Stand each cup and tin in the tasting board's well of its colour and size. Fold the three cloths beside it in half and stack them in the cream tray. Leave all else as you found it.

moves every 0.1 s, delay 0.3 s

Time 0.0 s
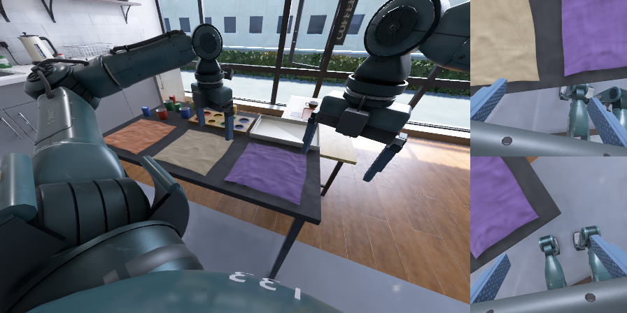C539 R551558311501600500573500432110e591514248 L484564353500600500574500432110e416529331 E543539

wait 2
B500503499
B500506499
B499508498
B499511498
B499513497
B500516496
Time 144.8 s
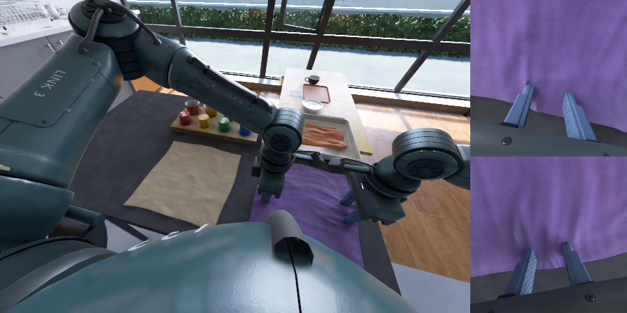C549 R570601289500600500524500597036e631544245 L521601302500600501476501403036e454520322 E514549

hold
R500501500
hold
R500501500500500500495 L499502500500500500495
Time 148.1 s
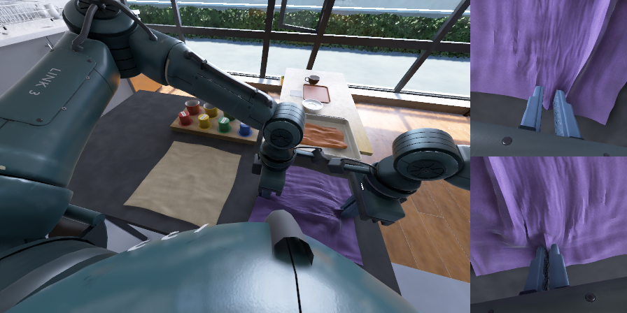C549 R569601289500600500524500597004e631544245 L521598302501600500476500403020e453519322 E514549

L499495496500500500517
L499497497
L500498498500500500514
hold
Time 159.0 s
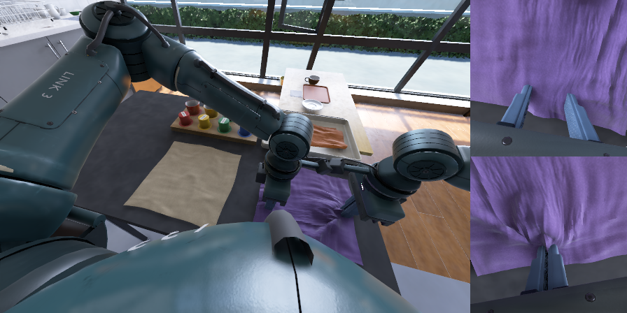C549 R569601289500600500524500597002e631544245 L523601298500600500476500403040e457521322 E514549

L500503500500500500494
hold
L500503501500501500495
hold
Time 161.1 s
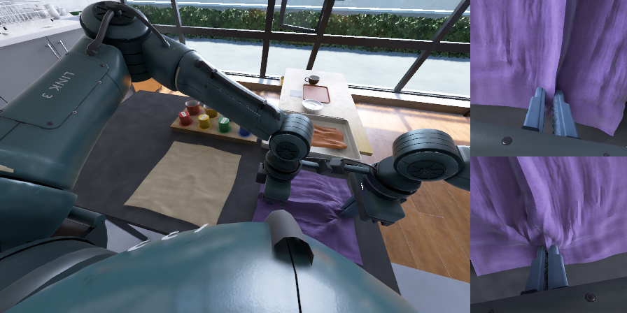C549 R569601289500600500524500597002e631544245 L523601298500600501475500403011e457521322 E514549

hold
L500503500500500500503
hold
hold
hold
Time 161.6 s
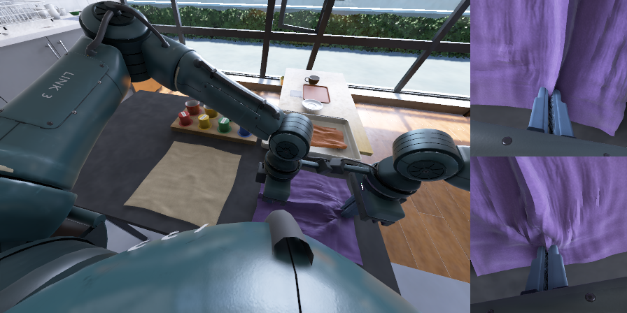C549 R569601289500600500524500597002e631544245 L523601298500600501476501403004e457521322 E514549

R500500500 L500500500
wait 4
L500500500500500500495
hold
hold
hold
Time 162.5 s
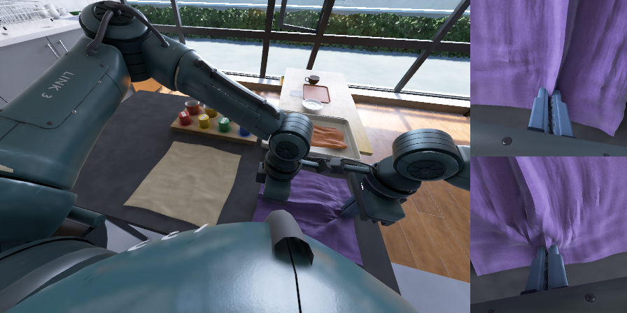C549 R569601289500600500524500597002e631544245 L523601298500600501476501403004e457521322 E514549

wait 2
R500499500 L500499500
R500497500 L500497500
R500493500 L500493501
R500489500 L500490501
R500486500 L500486500
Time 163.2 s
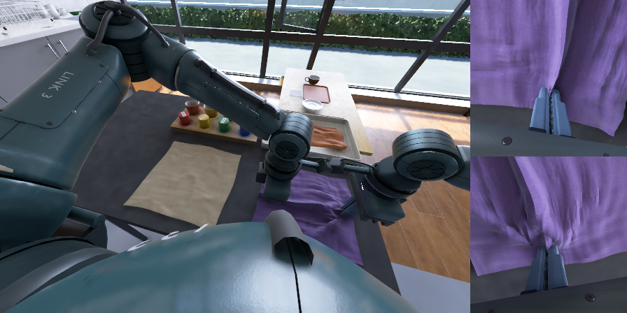C549 R569601288500600500524500597002e631544245 L523601298500600501476500403002e457521322 E514549

R501483501 L500483500
R500482500 L499482501
R500482500 L499482502
R500482500 L500482501
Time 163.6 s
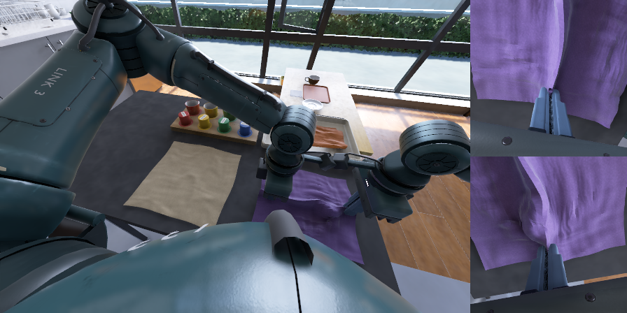C549 R569597288500600500524500597002e631542245 L523596298500600501475501403002e456519322 E514549

R500481501 L500482501
R500482500 L500482501
R500482500 L500482501e496488496
R500482500 L500482501
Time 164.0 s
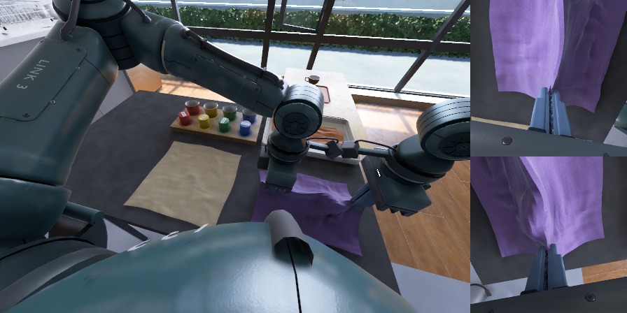C549 R569588289500600500524500597002e631539245 L523588299500600500475500403002e454515321 E514549

R500482500 L499482502
R500482500 L499482502
R500481500 L499482501
R500482500 L500482501
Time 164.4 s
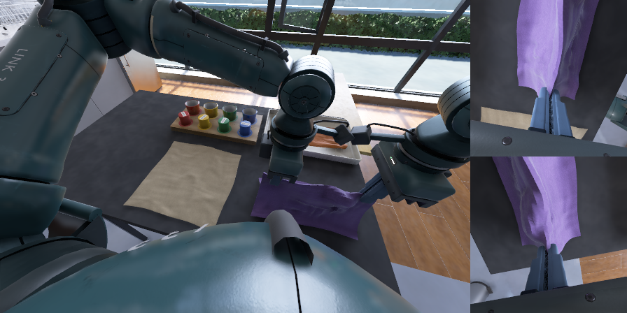C549 R569580289500600500524500597002e631536246 L523580299500600500475500403002e452511319 E514549

R500483500 L500482502
R500485500e499492501 L500485501
R500488500e499491500 L499489501
R500492500 L500493501
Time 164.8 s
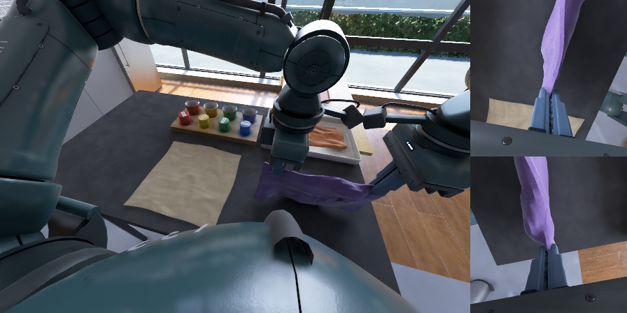C549 R569572288500600500524500597002e630533247 L522572300500600500475500403002e451508318 E514549

R500496500 L500495501
hold
hold
hold
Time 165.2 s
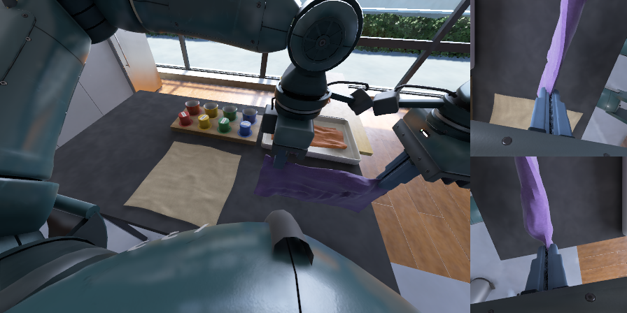C549 R569566288500600500524500597002e630530247 L522567300500600500475500403002e450506317 E514549

hold
hold
hold
hold
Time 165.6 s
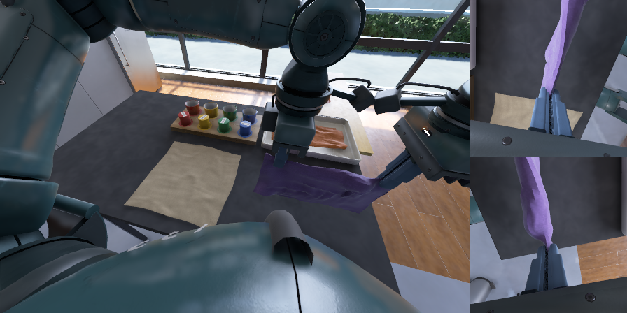C549 R569566288500600500524500597002e630530247 L522566300500600500475500403002e450506317 E514549

hold
hold
hold
hold
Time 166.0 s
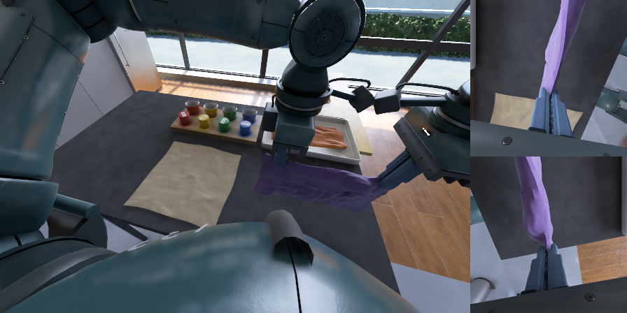C549 R569566288500600500524500597002e630530247 L522566300500600500475500403002e450506317 E514549

hold
hold
hold
hold
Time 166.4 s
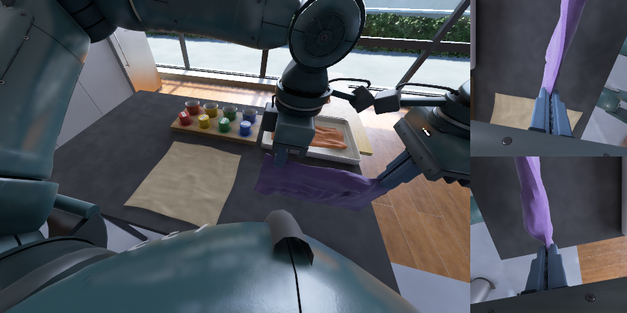C549 R569566288500600500524500597002e630530247 L522566300500600500475500403002e450506317 E514549

R501498503 L501499503
R502497507502500499500 L502498506501500500500
R504496513504500499500 L504496512503500499500
R506494518505500499500 L506493518505499498500
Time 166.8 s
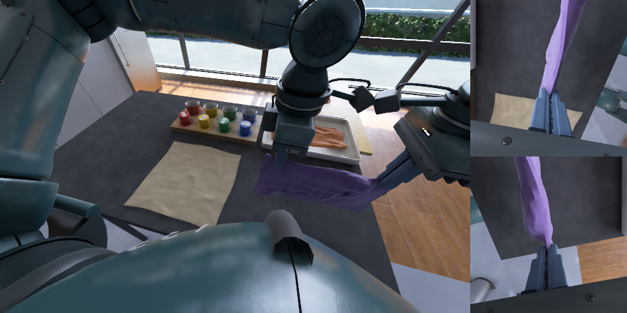C549 R569566288500600500524500597002e630530247 L522566300500600500475500403002e450506317 E514549

R508492525506500498500 L508491526507499498500e501493496
R509491531508500497500 L510491531509500498500
R511492534509500497500 L511492533510500498500
R511494534510500498500 L511494534509500498500
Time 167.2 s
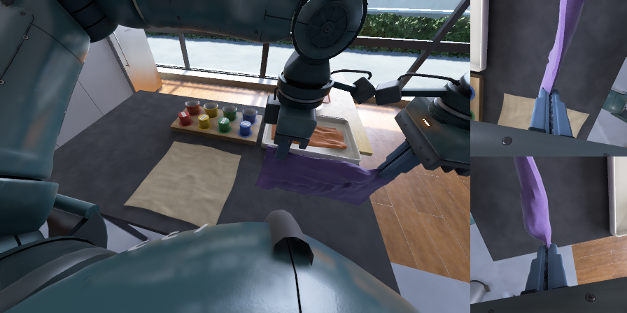C549 R571564294501600505524495597002e629530248 L524564306501600504476505403002e450505317 E514549

R511497534510500498500 L511497534509500497500
R511499535510500497500 L511499534510500497500e505499499
R511500535509500497500 L511500535510500498500e506499499
R511500534509500498500 L511499535509501498500e507501500
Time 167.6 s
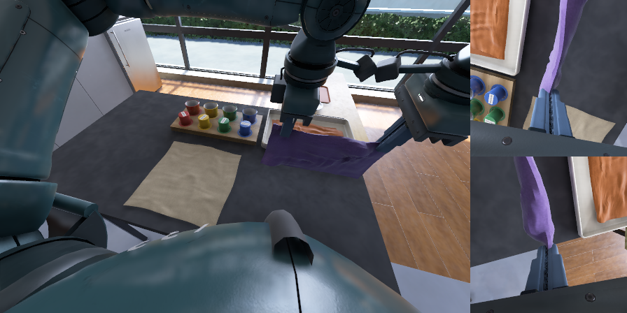C549 R575560308504598517524482595002e627529252 L528560320504598517476518404002e452504316 E514549

R511500534510500498500 L511500534509501497500
R511500534510500498500e497499505 L511499534510500497500
R511499534509500498500 L511499534509500498500
R511499534508500498500 L511499533508500498500
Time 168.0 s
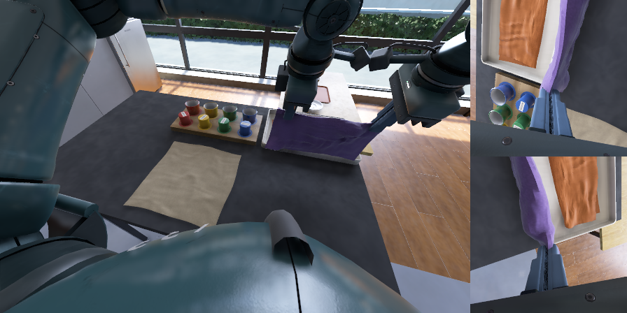C549 R580560324508595531523468592002e626530255 L533560335507595531477532408002e454504316 E514549

R510500534508500498500 L511500534508500498500
R510501533508500498500 L511501534508500498500e510506501
R510502533507500498500 L510501533507500498500e511505500
R510503533507500498500 L510502533507500498500e511508501
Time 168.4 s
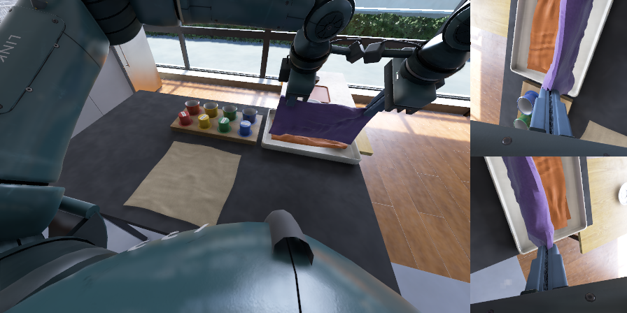C549 R585560339510590543522456587002e624530258 L538560351510590543478544413002e458507317 E514549

R509504534507500498500 L510504534507500498500e512511502
R510505533506500498500 L510505533506500498500e513512501
R509506533506500499500 L510505532506500498500e514514501
R509506532506500499500 L509506531506501498500e515513501
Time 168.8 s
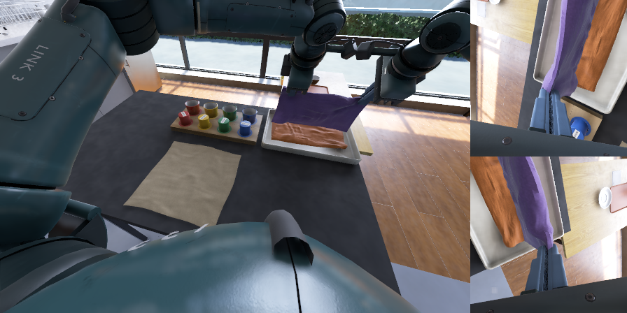C549 R589561354513584552520446582002e621532263 L542560366513584552480554418002e463510317 E514549

R508506526505500499500 L507505527505500499500
R506505520504500499500 L506504521504500499500
R503503514 L505502514
R502501508 L502502508
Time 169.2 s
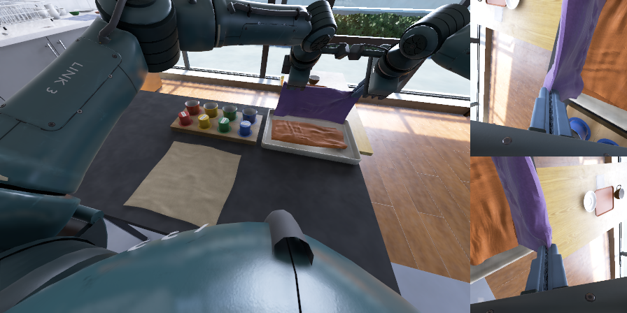C549 R594563369515579559519439577002e617534269 L546563380515579559481561423002e470516318 E514549

R500500504 L501501503
R500500501
hold
hold
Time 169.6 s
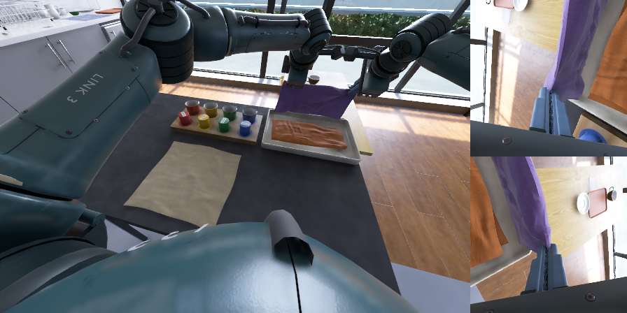C549 R595565375515577562519436575002e615536272 L548564387516577562481564425002e474520317 E514549

hold
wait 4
R500501499 L500501500
R500503499 L500503499
R500506498501501500500 L500506498
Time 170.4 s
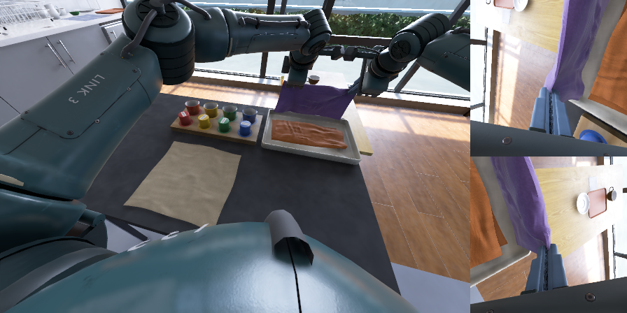C549 R595565376515577562519436575002e614536273 L548565387516577562481564425002e474520317 E514549

R499508497 L499508497501500500500
R499511495 L498510495
R498513493500500499500 L498512493
R498513492 L498514492
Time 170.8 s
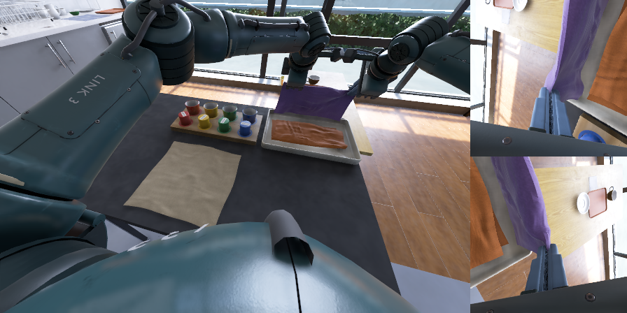C549 R595566375516577562519436574002e615536272 L548566387516577562481564425002e474520318 E514549

R498513491501500500500 L498513492501500500500
R498512491 L498512491
R498512491501500500500 L498512490501500499500
R497511490501500499500 L497512490
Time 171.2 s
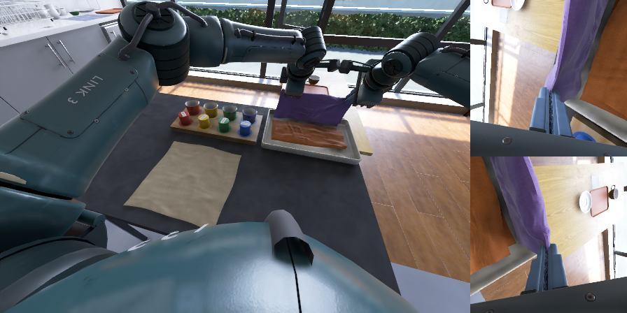C549 R595571372517576562519435574002e617539270 L547571384515576563481565426002e471521319 E514549

R497511490502500499500 L497511490501500500500e496497500
R497511490e507502490 L497510489
R497511489501500500500 L497510489501500500500
R497509489501500500500 L497511489501500499500
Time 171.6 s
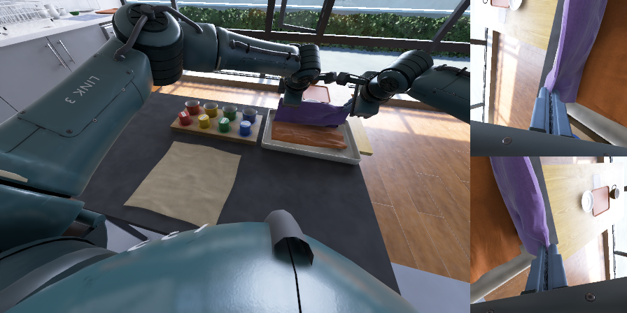C549 R594577368517575564519434573002e620542267 L546577380516575564482566427002e469521320 E514549

R497510489501500500500 L497510489502500499500
R498510489502500500500 L497511489
R497510489 L497510489501500500500
R497511489501500499500 L497510489501500500500
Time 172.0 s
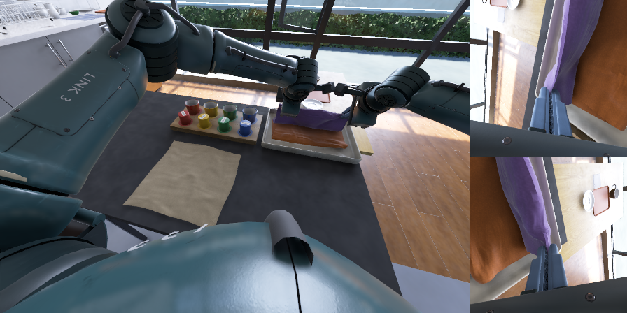C549 R592581363517574565518432571002e622542263 L545580375517574565482567428002e467520320 E514549

R497510489501500499500 L497510489
R497510488501500500500 L497510489501500500500
R498510488501500500500 L497510489502500500500e500498500
R497509489502500500500 L497510488
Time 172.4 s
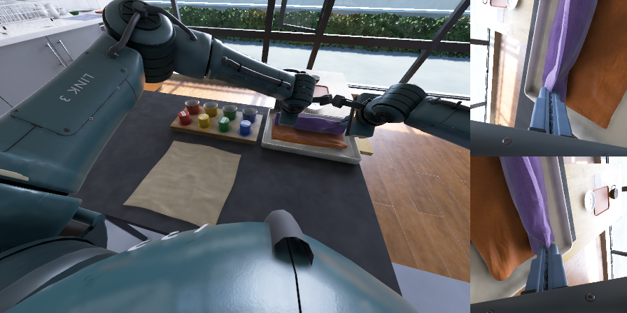C549 R591585358517572567518431570002e624545259 L544585370517572567483569430002e465521320 E514549

R497509488 L497509488
R497510488501500499500 L496510488501500500500
R497508489 L497508488
R498507490 L497507490
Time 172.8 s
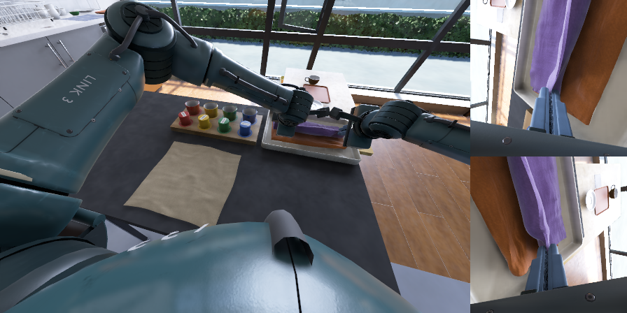C549 R590590353518570569518429568002e626547256 L543590365517571569483571431002e465521321 E514549

R498505492 L498505492
R498504494501500500500 L499504495
R499503496 L499502497501500499500
hold
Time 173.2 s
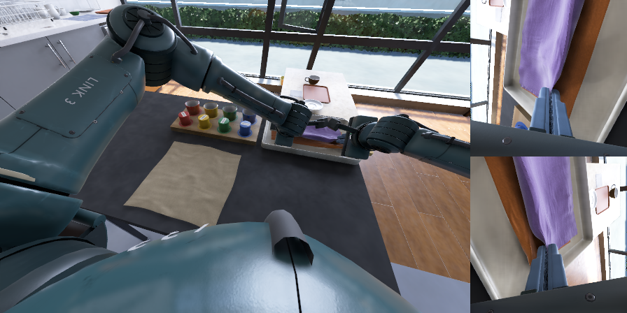C549 R589594348518570569517428568002e627549253 L541594360517570569483571432002e465522321 E514549

L500501500500500500500
hold
hold
R500498501500500500512 L500498501500500500512
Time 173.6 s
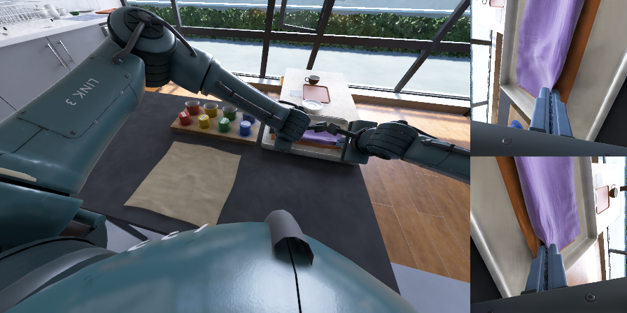C549 R588595347518569570517428567002e628550252 L541595359518569570483572433002e465523321 E514549

R500497502500500500520 L500497502500500500520
R501498503 L500497502
R501498502 L501498502
R500497500 L501497500
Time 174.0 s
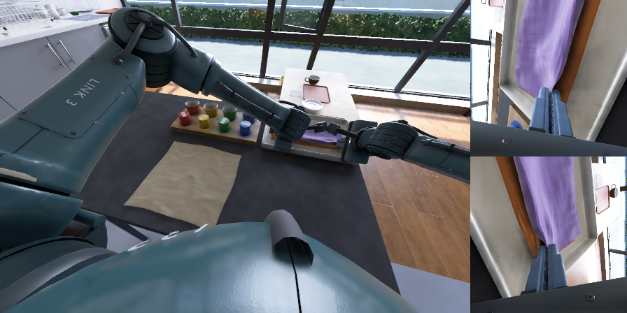C549 R588595347518569570517428567005e628550252 L541595359517570570483572432007e465523321 E514549

R499495498 L500495497
R499493495 L498493495
R498492493 L497492493
R498491491 L498491492
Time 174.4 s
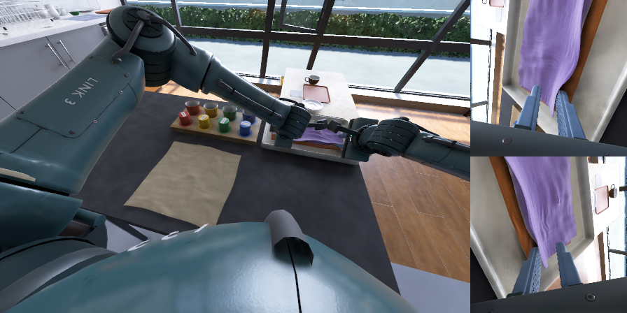C549 R588594347518569570517428567022e628549252 L541594359517570570483572432022e465522321 E514549

R498490490 L498491490e499490497
R497490490 L497490490
R497490489 L497490489
R497490490 L497489490
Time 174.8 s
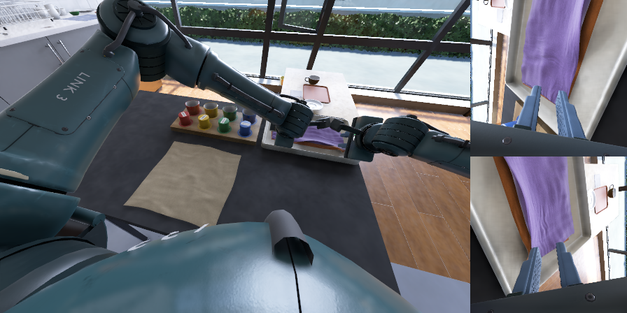C549 R588591344518569570517428567022e629548250 L541590356518570570483572433022e464520321 E514549

R498490491 L498490491
R499494494 L499495494
hold
L500500500
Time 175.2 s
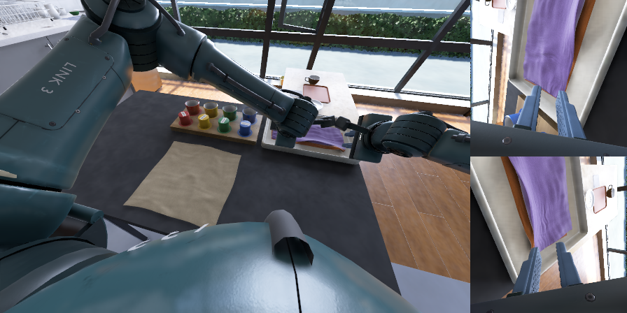C549 R586586340518569570517428567022e630546248 L539585352518569570483572433022e462515319 E514549

hold
R499500500500500500504 L499500500500500500504
R497499498499500500500 L497499498499500500500
R494497495498499500513 L494497496498500501516
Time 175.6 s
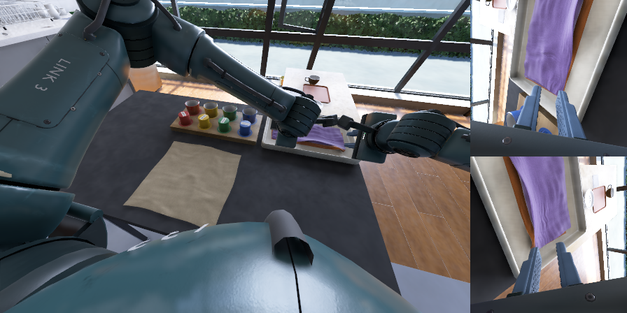C549 R586584338518569570517428567022e630546247 L539584350518570570483572433022e462514319 E514549

R488494490496499501500 L488495491497500501500
R482493486494500502517 L481493487495500501517
R474491482492500502500e494491515 L472491483492500502500
R467491480490500503500e492488521 L466491481490500503500
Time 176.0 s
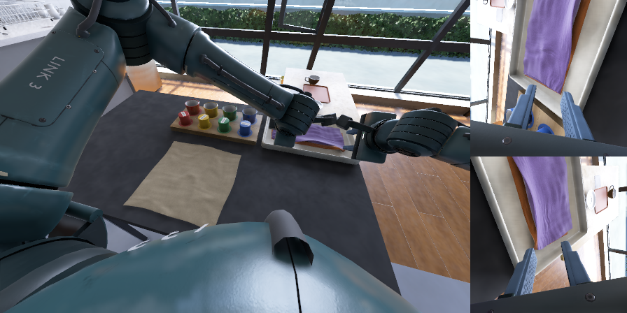C549 R584583336517571568517429569038e630545247 L537583349517571568483570431038e461513319 E514549

R463495480489500503500 L462495481490500503500e464490496
R462499482488500503500 L460499483489500503500e462492496
R460499486489500503500 L459499486489500503500
R458500489489500503500 L458500489489500503500
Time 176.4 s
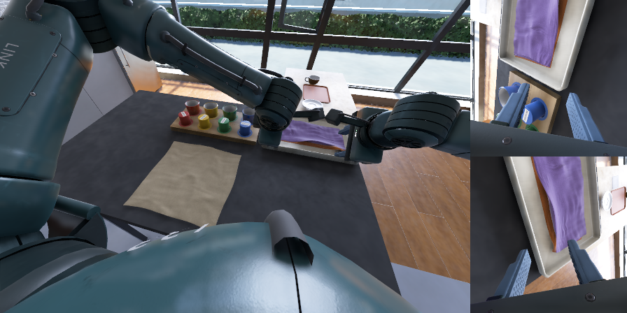C549 R572580328515580559520440577052e628541254 L524579341515579559481561423052e449509319 E514549

R458500491490500502500 L458500491490499503500
R458500492490500502500 L457500492490499503500
R458500493490500503500 L457501492490500503500
R458500494491500503500 L458501493490500503500
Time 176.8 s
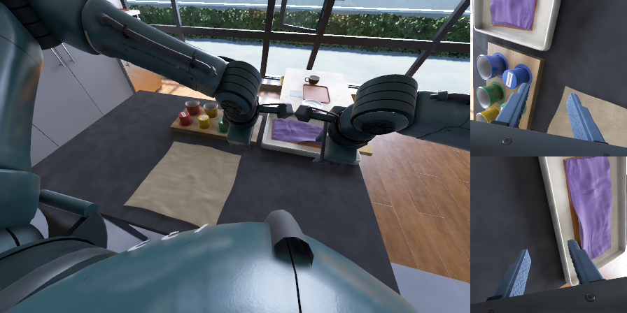C549 R554580322511589544522454586052e619539268 L506579335512588545478547414052e431508316 E514549

R458500493491500503500 L458500493490500503500e461507481
R458500492490500503500 L457500492490500503500e462508479
R458501491491500502500 L458501491491500503500e464512479
R458502491491499502500 L458502491491500503500e466515478
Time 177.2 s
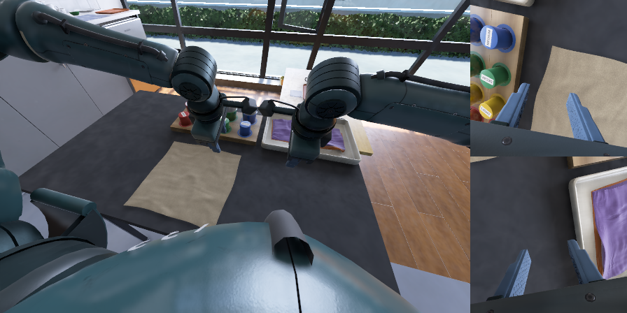C549 R535580319508595531523468592052e605538282 L487580331508595531477532408052e412511311 E514549

R458504490491499503500 L458503491491499503500e467516476
R458505490492500503500 L458505490491499503500
R458506491492500503500 L458506491492500503500
R460506491492500502500 L459506491492500502500
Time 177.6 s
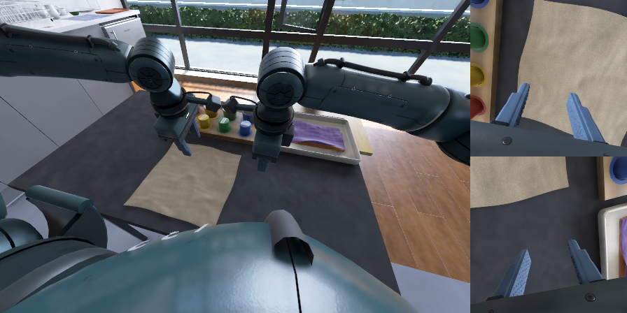C549 R516580315505599517524483596052e589538291 L468580327505598517476518405052e395516301 E514549

R466505492493500502500 L466506493493500502500
R474504494495500502500 L474505494495500502500
R483503497497500501500 L482503496497500502500
R489502498499500501500 L489502498498500501500
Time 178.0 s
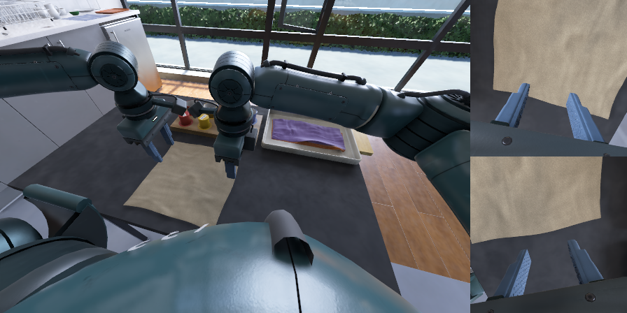C549 R498583310502600504524496597052e573541296 L450583323502600505476505403052e382525289 E514549

R495502499 L495501500
L499500500
R500500500500500500500
hold
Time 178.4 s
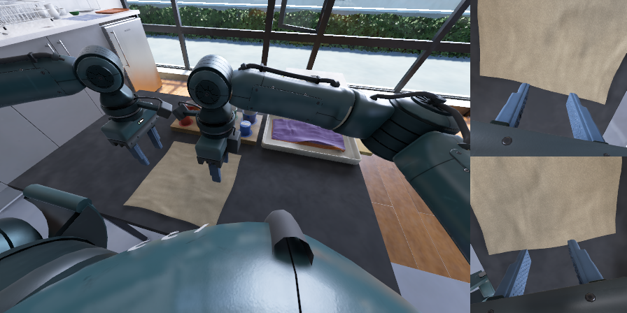C549 R491584309500600500524500597052e565542297 L443584321500600500475500403052e378530283 E514549

hold
R501501500 L500502500
R501504500 L500505500
R501509500 L501509500
R501512499 L501512501
R501516499 L501516501
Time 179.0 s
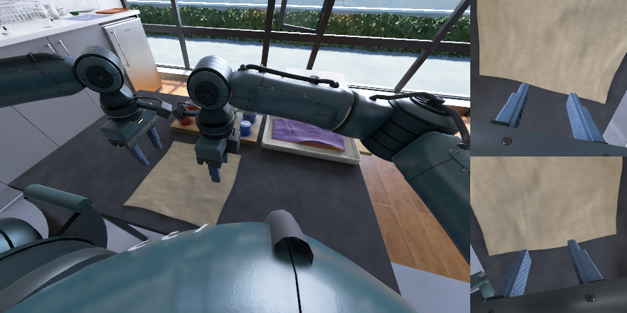C549 R491585309500600500524500597052e565542297 L443584321500600500475500403052e378530283 E514549

R501520499499500500500 L501520501
R500522499 L501522501
R500521500e501508499 L500522500
R500517500e502506499 L499518499
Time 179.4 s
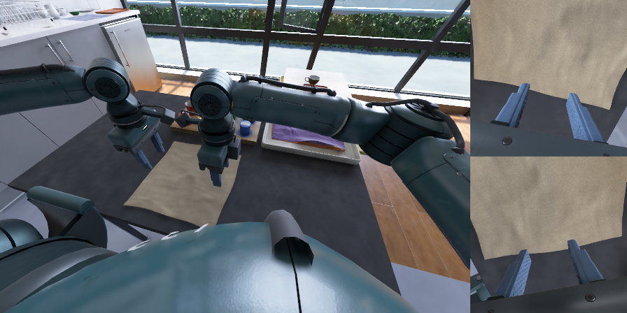C549 R491590309500600500524500597052e565545297 L443590321500600500475500403052e378531284 E514549

R500514500e502506499 L500514499
R500509500 L500509500
R500505500 L500505500
R500502500 L500502501
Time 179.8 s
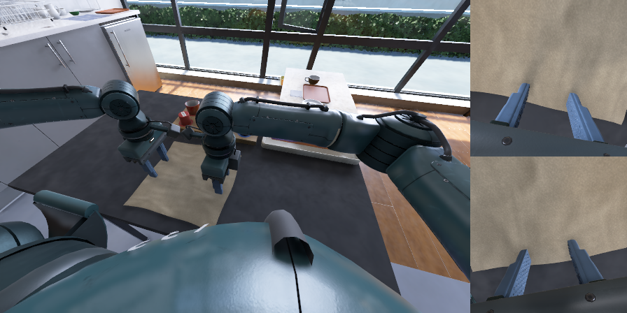C549 R492599308500600499524501597052e566549297 L443599322500600500475500403052e379533285 E514549

hold
hold
R500501500500500500496 L500502500501500500495
hold
